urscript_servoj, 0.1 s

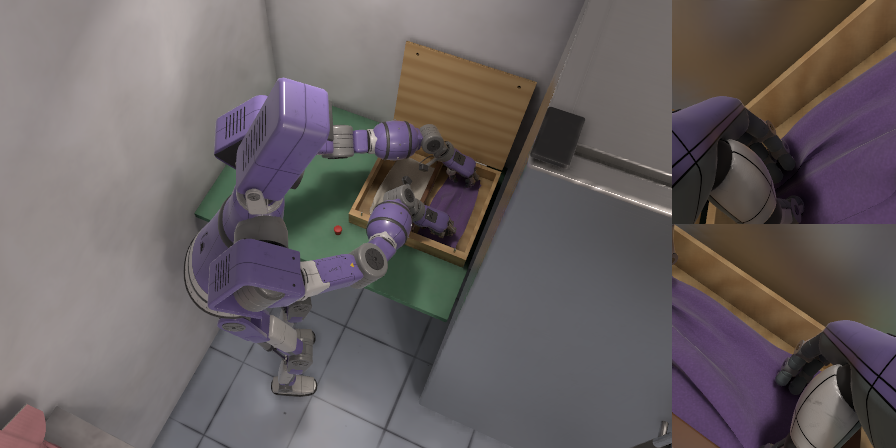R joints 66 -16 -91 48 12 -71 104, 507 161 26, 12 9 -99, 94 -33 8, 57, tips 15 10 124, 24 82 125, 6 82 125, -10 40 66. L joints 50 27 -18 50 52 -43 -40, 610 330 23, 13 9 -99, -92 39 -9, 23, tips 16 -31 123, 23 -71 125, 6 -67 125, -10 -41 64. Torso joints 511. Base. Camera 187 -711 1687, 1 48 -88, 100 -5 -2
servoj([1.1604, -0.2732, -1.5884, 0.8323, 0.2046, -1.2389, 1.8180]) # right
rq_move(104) # right
set_thumb([0.015, 0.010, 0.124]) # right
set_index([0.024, 0.082, 0.125]) # right
set_middle([0.006, 0.082, 0.125]) # right
set_ring([-0.010, 0.040, 0.066]) # right
servoj([0.8655, 0.4755, -0.3162, 0.8670, 0.9027, -0.7468, -0.6953]) # left
rq_move(193) # left
set_thumb([0.016, -0.031, 0.123]) # left
set_index([0.023, -0.071, 0.125]) # left
set_middle([0.006, -0.067, 0.125]) # left
set_ring([-0.010, -0.041, 0.064]) # left
set_torso([0.511])
set_base([0.000, 0.000, 0.0000])

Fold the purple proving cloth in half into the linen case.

servoj([1.1809, -0.2397, -1.5731, 0.9277, 0.2079, -1.3055, 1.8110]) # right
rq_move(93) # right
set_thumb([0.013, 0.006, 0.124]) # right
set_index([0.023, 0.082, 0.125]) # right
servoj([0.8539, 0.5003, -0.3151, 0.9510, 0.8737, -0.7960, -0.6302]) # left
rq_move(173) # left
set_thumb([0.015, -0.023, 0.124]) # left
set_index([0.024, -0.072, 0.125]) # left
set_middle([0.006, -0.069, 0.125]) # left
